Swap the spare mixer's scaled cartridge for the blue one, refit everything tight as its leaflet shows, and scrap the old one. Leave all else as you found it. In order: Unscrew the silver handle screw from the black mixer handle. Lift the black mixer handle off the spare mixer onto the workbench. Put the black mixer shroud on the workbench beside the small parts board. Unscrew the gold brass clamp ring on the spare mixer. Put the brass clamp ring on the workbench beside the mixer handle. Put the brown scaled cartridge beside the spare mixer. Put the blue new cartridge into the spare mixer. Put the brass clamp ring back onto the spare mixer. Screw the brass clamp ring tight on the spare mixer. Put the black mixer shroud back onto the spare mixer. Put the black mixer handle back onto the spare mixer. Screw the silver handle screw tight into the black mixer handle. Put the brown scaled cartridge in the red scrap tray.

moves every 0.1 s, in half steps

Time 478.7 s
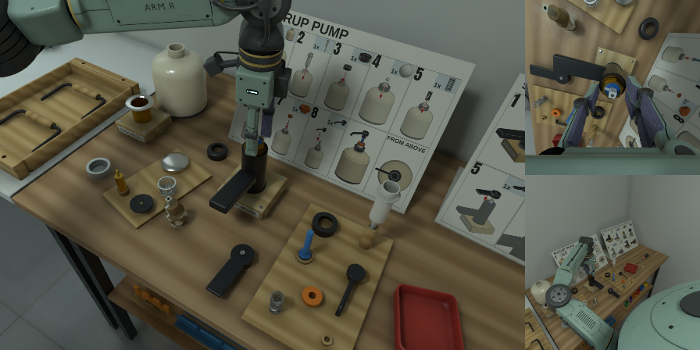C547 R506605372500600500513500599043e417557364

R500498500500386500500
R500500500500388498500e500498500
R500500500500386500500
R500500500500384500500e500504502
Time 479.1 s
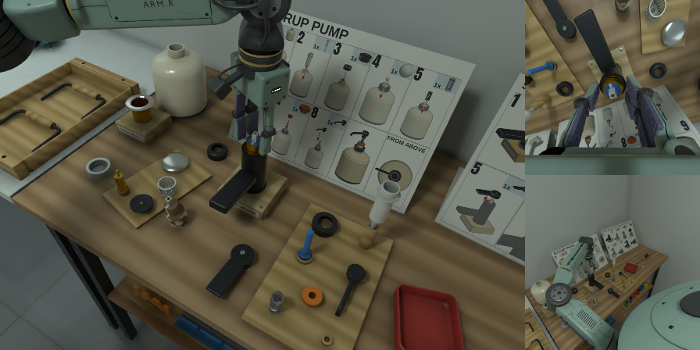C547 R506605372499600500432500573043e417555364

R500500500500386500500
R500500500500386500500
R500500500500388500500e500504502
R500500500500388500500
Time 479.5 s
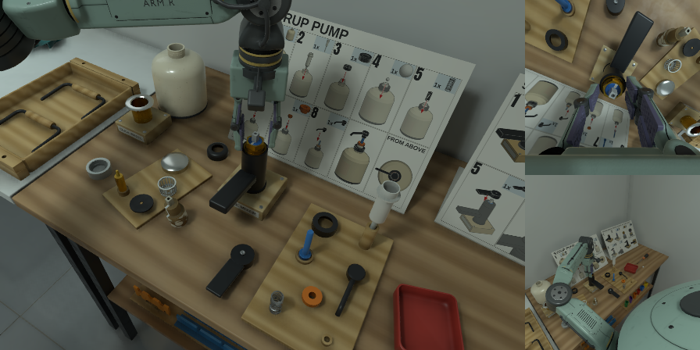C547 R506605372500600500400500495043e417555364

R500500502500386500500
R500498500500384500500e500504502
R500500500500388500500
R500502500500426500500
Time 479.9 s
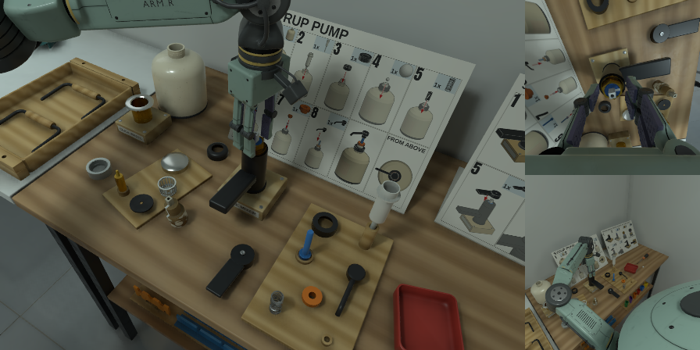C547 R506605372500600499439499421043e417556364

R500500500500470500500
hold
hold
R500500500500502500460
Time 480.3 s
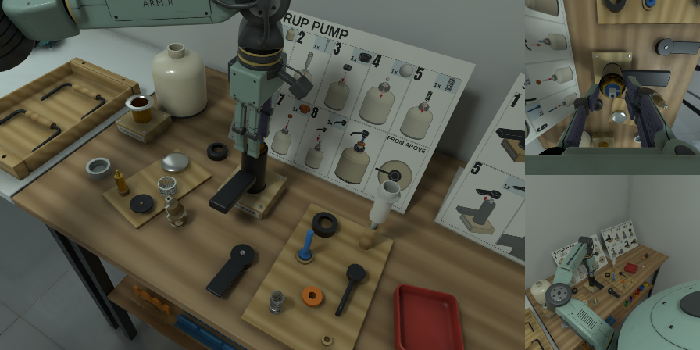C547 R506605372500600499450499414043e417555364

R500500500500500500460
R500500500500500500460
R500500500500500500465
hold
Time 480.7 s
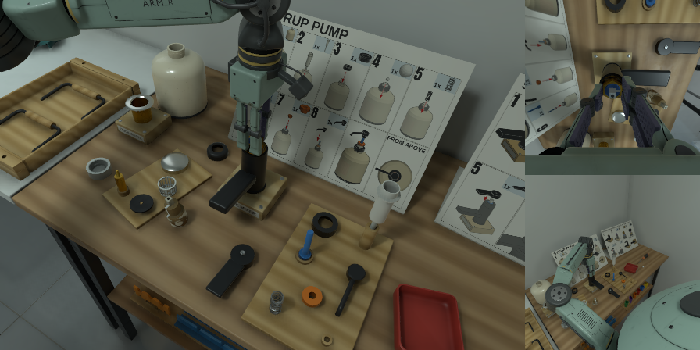C547 R506605372500600499450499414029e417555364

hold
R500500500500504500500
R500500500500540500500
R500502500500584500500e501512504
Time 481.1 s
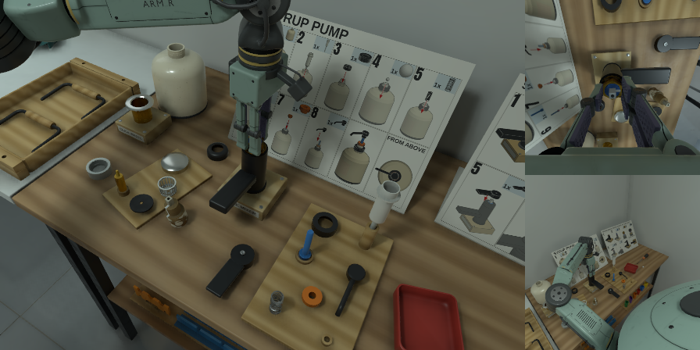C547 R506605372500600499439499421029e417556364

R500502500500608500500
R500502500500614500500e502520507
R500502500500612500500
R502502500500614500500e503518505
